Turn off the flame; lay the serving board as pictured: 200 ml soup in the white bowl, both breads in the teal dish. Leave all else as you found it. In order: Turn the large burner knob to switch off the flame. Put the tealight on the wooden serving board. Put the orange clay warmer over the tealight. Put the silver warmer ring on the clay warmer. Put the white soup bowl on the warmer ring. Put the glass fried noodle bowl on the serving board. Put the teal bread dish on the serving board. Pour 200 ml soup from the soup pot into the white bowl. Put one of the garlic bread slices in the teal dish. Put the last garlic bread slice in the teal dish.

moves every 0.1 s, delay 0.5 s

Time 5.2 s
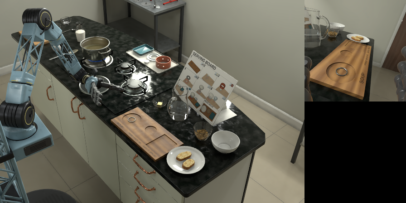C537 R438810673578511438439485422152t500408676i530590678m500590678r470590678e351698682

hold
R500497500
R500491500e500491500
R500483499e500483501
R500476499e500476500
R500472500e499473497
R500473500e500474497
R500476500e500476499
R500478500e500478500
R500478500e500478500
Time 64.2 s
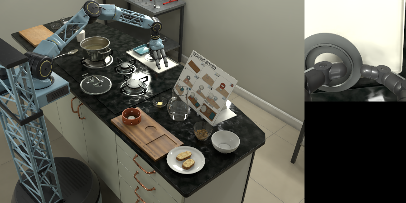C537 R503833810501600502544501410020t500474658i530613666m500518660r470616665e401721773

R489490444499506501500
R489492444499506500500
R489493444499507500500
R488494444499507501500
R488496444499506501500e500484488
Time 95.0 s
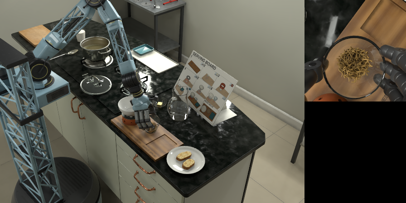C537 R497828635536592488469500405096t500437676i530551678m500557678r470549678e428678707

Rt500492500i500513500m500509500r500512500
Rt500491500i500514500m500511500r500516500
Rt500489500i500513500m500511500r500516500
Rt500494500i500508500m500506500
Rt500498500m500502500r500505500
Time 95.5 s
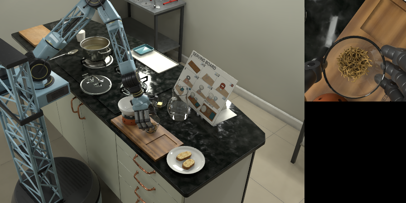C537 R497828635536592488469500405101t500435676i530554678m500559678r470552678e428678707

Rt500502500
hold
hold
hold
hold
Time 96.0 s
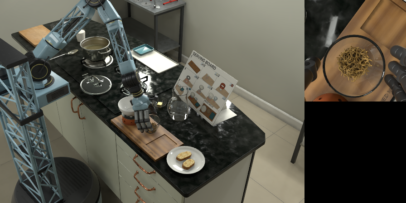C537 R497828635536592488469500405122t500426676i530571678m500572678r470571678e428678707

hold
R500488500t500496500i500504500m500503500r500504500
R500475502t500493500i500507500m500507500r500507500
R499465513500496500500t500490500i500510500m500510500r500510500
R498464528499491500500t500492501i500511500m500511500r500511500e467476513
R498467542498487500500t500493501i500510500m500509500r500509500
R497472550497484500500
R496475552497483500500t500495500i500502500r500502500
R497476552497483500500t500496499
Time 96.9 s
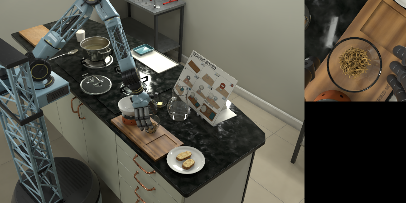C537 R496819636537592489471500404134t500420676i530578678m500578678r470578678e422672707

R497476553497484500500
R497476554497483500500e465487516
R497476554497483500500
R497476553497483500500
R497478554498483500500
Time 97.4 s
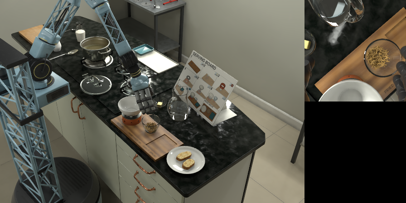C537 R495805660539592495497495400152t500411676i530588678m500587678r470587678e402660714

R497480554498483500500
R497484555497483500500
R496487557497482500500
R496490558498482499500e481498508
R496492557498482499500e485500508
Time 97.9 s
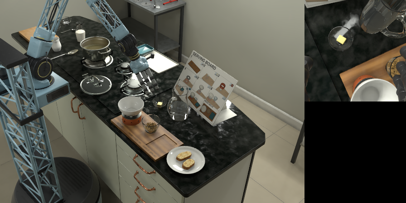C537 R493794685540592500524490403152t500410676i530587678m500587678r470587678e387655720

R496496557497482499500
R496499558497482498500
R496503558498482498500
R496506557498483498500
R496509557498483498500
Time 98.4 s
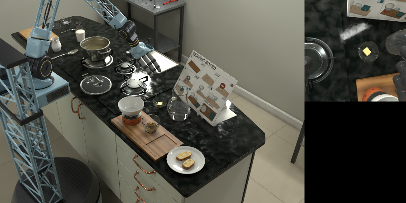C537 R491786717539592509555485418152t500410676i530587678m500587678r470587678e373653725

R496511558498483498500
R496512557499483498500e506509513
R496513556499483498500e507511514
R496514556499482497500e508511514
R497514556499483497500e509512514
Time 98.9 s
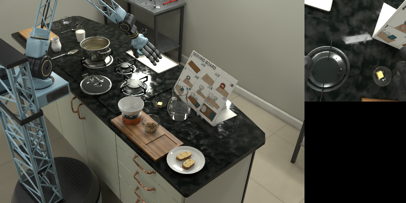C537 R489788746538591516577478440152t500410676i530587678m500587678r470587678e371655730

R497514555498483497500
R496515555498483498500
R496514556498483498500
R497514555499483498500
R497514555499483497500
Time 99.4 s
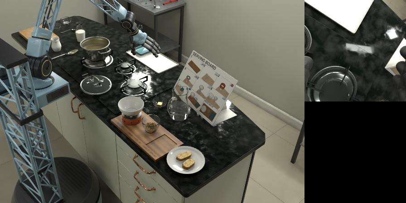C537 R487794772536590523590474464152t500410676i530587678m500587678r470587678e373660737

R497514555499483497500
R496514557499483497500e509523521
R497514557498483498500
R497514556498483498500
R497514555499483497500
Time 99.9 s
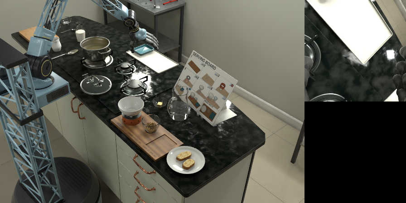C537 R485802801531590529595469494152t500410676i530587678m500587678r470587678e377668747

R497514555499483497500
R497514556499483497500
R497514556499483498500
R498513554499484498500
R499511544499487498500e509534517
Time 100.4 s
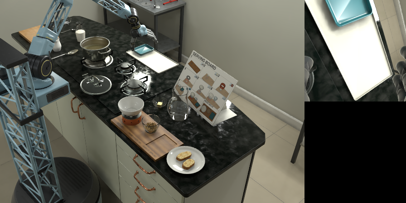C537 R483810833525591535590465526152t500410676i530587678m500587678r470587678e383683760

R499509533500490498500
R499504518501494499500
R501500506501498499500
hold
hold
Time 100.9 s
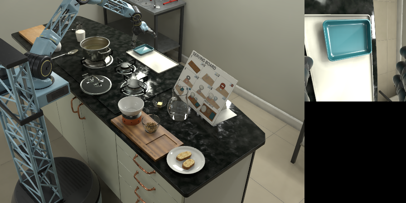C537 R481816858518591537579464550152t500410676i530587678m500587678r470587678e388698768

R501505501498500502500
R502511503494500505500
R502519506490500508500
R501523508488499509500
R501522507488499509500
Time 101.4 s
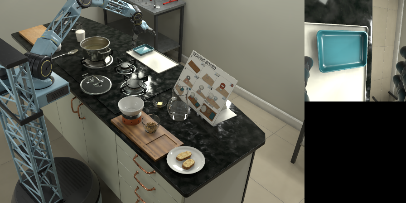C537 R481818865517591538574463556152t500410676i530587678m500587678r470587678e390705772

R502519505490499507500
R501518505491500506500
R500519503493500505500
R500522502496500504500
R501521502
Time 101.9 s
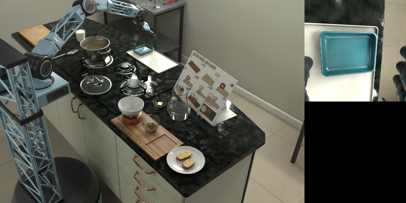C537 R481826868505597522577482561152t500410676i530587678m500587678r470588678e397725777

R500518502
R500511501
R500505500500500500500
hold
hold
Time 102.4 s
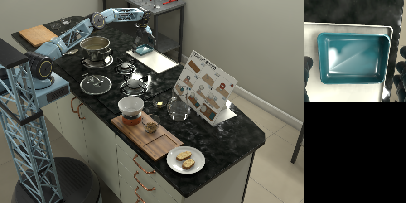C537 R481836869498599512578495562152t500410676i530587678m500587678r470588678e407748776

Rt500502500m500499500r500499500
Rt500505500i500496500m500496500r500495500
Rt500508500i500493500m500492500r500492500
Rt500510500i500490500m500490500r500490500
Rt500510500i500490500m500490500r500490500
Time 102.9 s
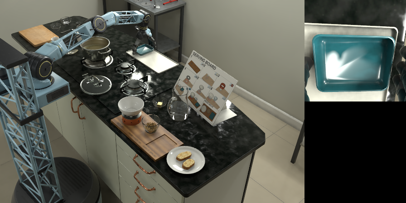C537 R481840869497599512578495562152t500411676i530587678m500587678r470587678e408750776

Rt500499501i500498500m500499500r500501500
Rt500503503m500499501r500499501
Rt500511505i500498502m500496502r500496502
Rt500516504i500494502m500493502r500492502
hold
Rt500516502i500492501m500491501r500490501
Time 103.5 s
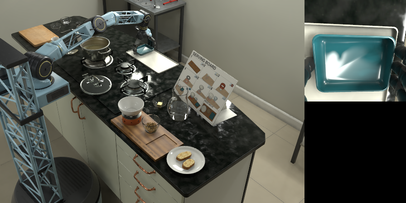C537 R481840869498599512578495562135t500419675i530577678m500577678r470577678e408750776

Rt500515502m500490501
hold
R500499500
R500492500
R500482499
R502475489
R504475477
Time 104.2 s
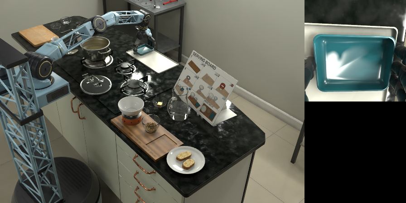C537 R481839869497599512578495562134t500420677i530577679m500578678r470577678e408750776

R506477466
R507478457e484446495
R508479450
R510479446499500500500
R510479446
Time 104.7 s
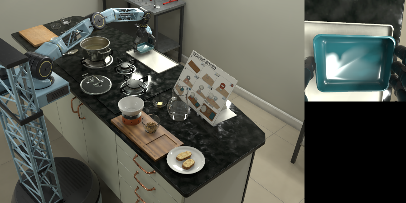C537 R482832865497599512578494562134t500420677i530577679m500577678r470577678e405739776

R511479446498500500500
R510479446
R511480445
R511480445e498469480
R510479446
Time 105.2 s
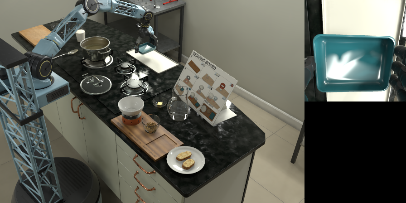C537 R487822840497599513578494562134t500420677i530577679m500577678r470577678e400712770

R510479447
R511479446498500500500
R511480445
R510480446
R510479446e501478478
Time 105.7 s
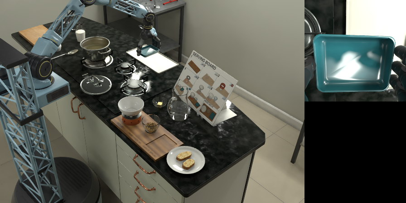C537 R491813815498599512578494562134t500420677i530577679m500577678r470577678e399697761

R511479446e501480479
R510480446
R510480446
R510479445
R510479446499501500500
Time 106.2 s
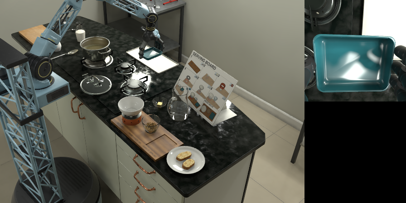C537 R497802785498599511578495562134t500420677i530577679m500577678r470577678e400681747

R510480446
R510480446499500500500e502489480
R510480446
R509481446
R510481445
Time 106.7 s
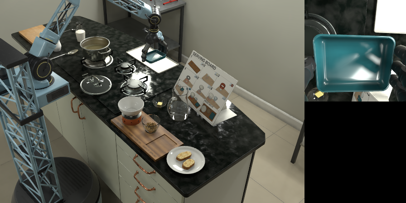C537 R502792758498599511578495562134t500420677i530577679m500577678r470577678e402671734

R509483444
R509486444499500500500
R508488444
R508490443e508497482
R507492442t500514502m500490502r500490502
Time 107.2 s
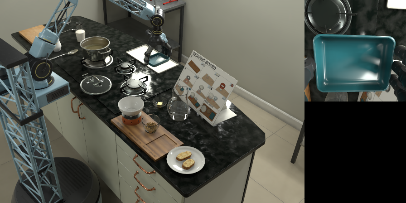C537 R506783733498599511578495562134t500420677i530577679m500577678r470577678e403666724

R506495443
R505498442499501500500
R504500441
R504502442
R503504442e516506480
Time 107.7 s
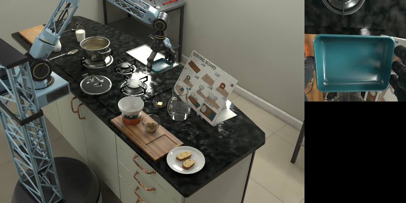C537 R511777701498599510578495562134t500420677i530577679m500577678r470577678e407662711

R503507442e517508480
R502510443e518508478
R501512443e518509476
R500513443500500500500e519510476
R500514444
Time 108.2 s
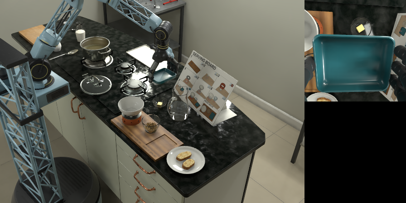C537 R513778672498599510578495562134t500419676i530577679m500577678r470577678e414663699

R501513444
R501514443500501500500
R500514443
R501515444
R500518446e518518471
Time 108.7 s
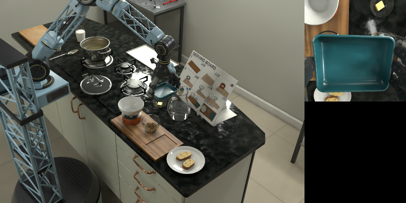C537 R514784643498599511578495562134t500419676i530577679m500577678r470577678e424668687

R500526451500500499500e520522472
R500535459e520524475
R500546473e520526481
R500552486e520526487
R500556496e519526491
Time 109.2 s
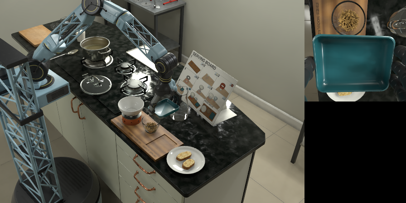C537 R514791617497599511579495562134t500419676i530577679m500577678r470577678e431674674

R500553500e517525493
R499544501e513520495
R499531502e509514497
R499514501e505507499
hold
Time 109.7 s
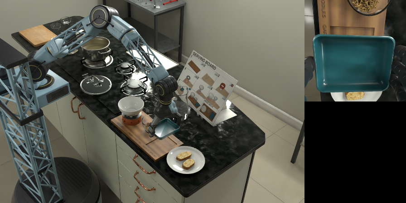C537 R515816602497599512579495562134t500419676i530577679m500577678r470577678e444689662

R500499501
R500499501500500500500
R499501502
R495506504501500500500
R492510508502499499500
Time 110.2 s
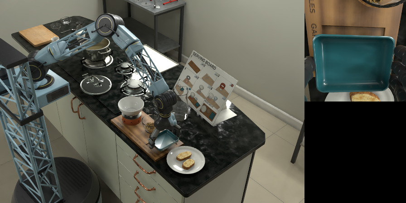C537 R515830601498599511579495562134t500419676i530577679m500577678r470577678e448696661

R493512508502499499500
R495512506
R497512503501500500500
R499509501
R499504500
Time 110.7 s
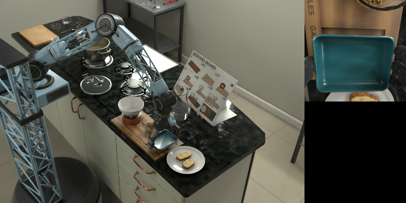C537 R513832603498599513578494562134t500419676i530577679m500577678r470577678e448696660

hold
hold
R499502501501500499500t500512503i500495501m500491502r500491502
Rt500505501i500498500m500496501r500496501
Rt500499500i500501500m500501500r500501500
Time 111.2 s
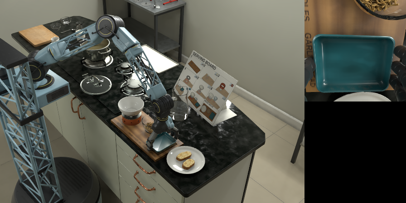C537 R512837605498599514578493562134t500419676i530576679m500577678r470577678e448697659

hold
Rt500499500i500501500m500501500r500501500
Ri500501500m500501500r500501500
Rt500498500i500502500m500502500r500502500
Rt500494500i500506500m500505500r500506500
Rt500492500i500507500m500507500r500507500
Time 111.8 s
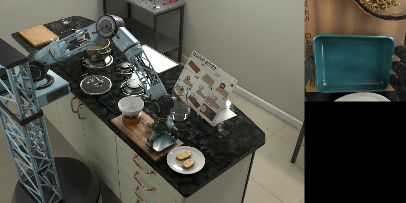C537 R512837605498599513578493562136t500418676i530577679m500578678r470578678e449698660

Rt500493500
Rt500496500
Ri500501500
hold
hold
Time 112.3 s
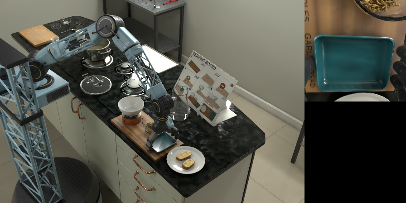C537 R512837605498599513578493562148t500412676i530584679m500584678r470585678e448698660

R500489500t500503500i500498500m500498500r500497500
R498476502500499499500t500507500i500495500m500494500r500494500
R491465513499495499500t500510500i500492500m500491500r500491500e484472515
R483462526498490499500t500511500i500490500m500490500r500490500e478464525
R478463536496486499500t500510500i500490500m500490500r500490500e472460531
R476464538496484499500t500508500i500490500m500490500r500490500e468460532
R474465540496484500500t500507500i500490500m500489500r500489500
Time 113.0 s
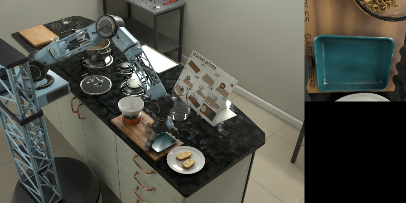C537 R512835605498599514578493562151t500410676i530585679m500585678r470585678e447694660

R475465541495484500500t500506500i500490500m500489500r500489500
R474466541495484500500t500507500i500490500m500489500r500489500
R474467541495483499500t500508500i500490500m500489500r500489500
R473470542496483499500t500509500i500489500m500489500r500488500
R472473544496484499500t500510500i500489500m500489500r500488500e455471523
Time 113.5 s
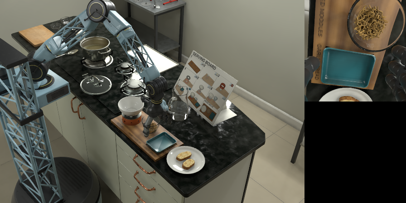C537 R502816619499600509563494577121t500425676i530570679m500569678r470569678e432675674

R471476545495484499500t500510500i500489500m500488500r500488500
R471479547495484499500t500510500i500489500m500488500r500488500
R470483547496484499500t500510500i500489500m500488500r500488500
R469487547496484498500t500510500i500489500m500494500r500495500
R469491549496484498500t500510500i500494500m500495500r500495500
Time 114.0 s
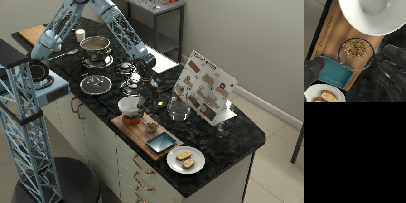C537 R490802638500600501541499591097t500434676i530556679m500554678r470554678e414660684

R469493550496484498500t500510500i500494500m500496500r500496500
R469496549496485497500t500511500
R468498548496485497500t500507500i500498500m500499500r500499500
R467499549496485497500t500507498i500495499m500495499r500496499
R468499550497485497500t500502500i500499500m500499500r500499500
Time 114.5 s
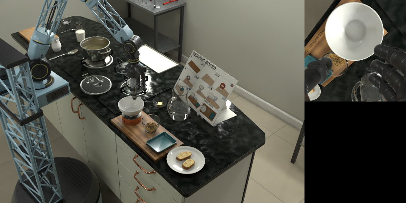C537 R473792663506600493511506599065t500449676i530538679m500538678r470537678e384645691

R469499549497485497500t500504500
R468499549497485497500t500506499i500498499m500498499r500498499
R468499549497485498500t500513497i500494498m500494499r500494499
R467500549497485498500t500501500i500501500m500501500r500501500
R468500549497485497500t500498501
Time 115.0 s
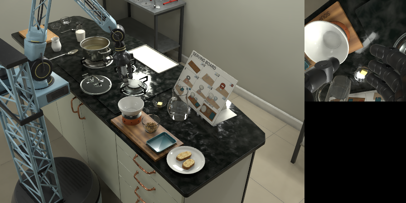C537 R457790688514598488485514598049t500461676i530533678m500533678r470533678e366639690

R467500549496485497500
R467499549496485497500
R467499548497485498500
R467500548497485498500
R467500548497485497500e489502514
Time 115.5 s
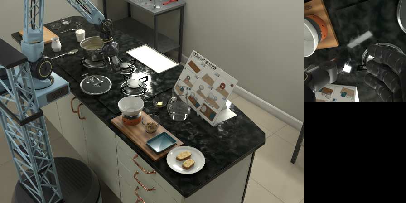C537 R441790712523597487460521589039t500468675i530531678m500531678r470530677e355637688

R468500548497485497500
R466499551497484497500
R465499551496484497500
R468500548496485497500
R468501547497485497500
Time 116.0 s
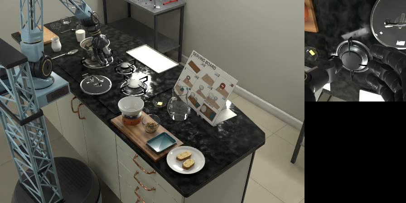C537 R427789734531594487442529576045t500465676i530533678m500533678r470533678e351637690

R468500548497485497500
R467500547497485497500
R468499547497485497500
R468500547497484497500
R468500547497484497500
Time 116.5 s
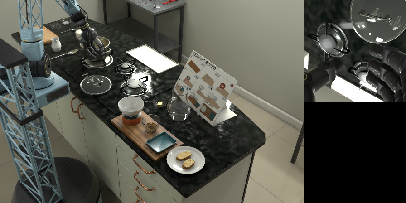C537 R411789759540591490426538555045t500465676i530533678m500533678r470533678e346639700

R468500547496485497500e485510525
R468499547496485497500e484510525
R468499547497485497500
R469500547497485497500
R469500546497485497500
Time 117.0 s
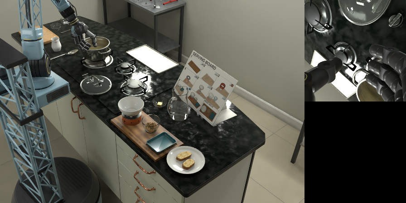C537 R393789786548588496416546529045t500465676i530533678m500533678r470533678e339643714

R470500545497485497500
R474499538498487497500
R482499528499490498500
R491500515
R497500505500498500500
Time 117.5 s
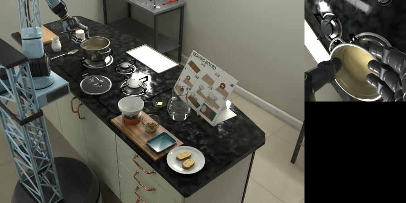C537 R377788810552585503415552503045t500465676i530533678m500533678r470533678e332649727

R500500499
hold
hold
hold
R503509500
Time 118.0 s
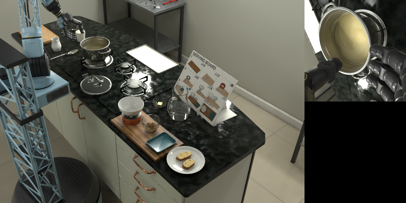C537 R367788825554584509418555487045t500465676i530533678m500533678r470533678e329653734

R505518500
R506527500
R505529500
R503529499
R502528499e492513517
